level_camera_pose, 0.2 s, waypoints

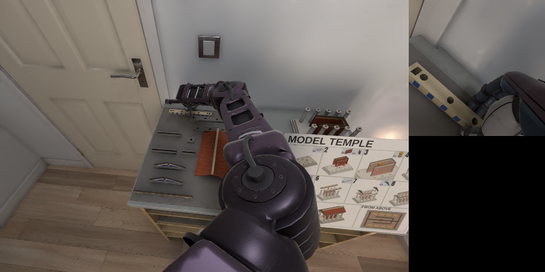R -74 595 648, 0 100 0, 10 0 100, 17, tips 13 23 104, 20 52 105, 6 52 106, -8 34 54, -18 33 48. Base. Head -56 50. Camera 615, 0 77 64, 100 0 0
R482649412500600500510500600017t500500500i500500500m500500500r500500500l500500500 B500500500 E500500

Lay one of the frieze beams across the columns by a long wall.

R483645411500600499510501599014t500502500i500499500m500498499 E501500
